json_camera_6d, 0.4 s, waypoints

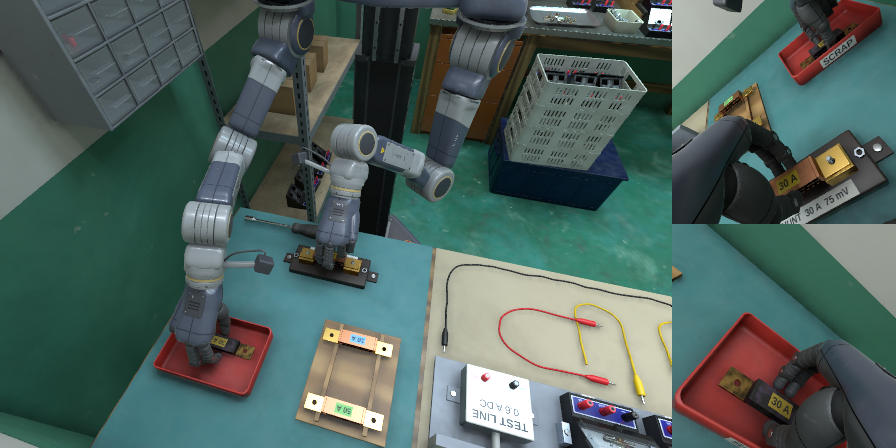R -218 219 619, 0 64 77, -26 74 -62, 32, tips 16 23 124, 24 71 125, 6 70 125, -10 42 57, -22 41 51. L -13 64 705, -1 67 74, 26 -71 65, 18, tips 16 -30 124, 24 -63 125, 7 -63 125, -10 -43 56, -22 -42 51. Base. Camera 633, 0 -64 -77
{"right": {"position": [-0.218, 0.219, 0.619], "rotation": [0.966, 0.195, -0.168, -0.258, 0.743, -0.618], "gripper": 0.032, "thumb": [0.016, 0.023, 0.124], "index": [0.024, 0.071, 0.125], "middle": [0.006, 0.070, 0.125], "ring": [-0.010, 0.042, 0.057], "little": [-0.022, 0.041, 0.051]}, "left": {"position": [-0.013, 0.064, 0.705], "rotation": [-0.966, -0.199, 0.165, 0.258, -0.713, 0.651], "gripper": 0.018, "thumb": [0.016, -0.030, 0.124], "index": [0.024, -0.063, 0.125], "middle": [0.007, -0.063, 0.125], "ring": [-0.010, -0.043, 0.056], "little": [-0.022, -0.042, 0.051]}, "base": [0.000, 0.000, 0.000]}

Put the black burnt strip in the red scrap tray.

{"right": {"position": [-0.217, 0.217, 0.618], "rotation": [0.966, 0.193, -0.170, -0.257, 0.743, -0.618], "gripper": 0.040, "thumb": [0.016, 0.020, 0.124], "index": [0.024, 0.074, 0.125], "middle": [0.006, 0.074, 0.125], "ring": [-0.010, 0.041, 0.062], "little": [-0.021, 0.039, 0.059]}, "left": {"position": [-0.013, 0.064, 0.705], "rotation": [-0.966, -0.199, 0.164, 0.258, -0.713, 0.651], "gripper": 0.003, "thumb": [0.018, -0.047, 0.119], "index": [0.023, -0.055, 0.123], "middle": [0.006, -0.055, 0.122], "ring": [-0.011, -0.042, 0.056], "little": [-0.022, -0.041, 0.051]}, "base": [0.000, 0.000, 0.000]}
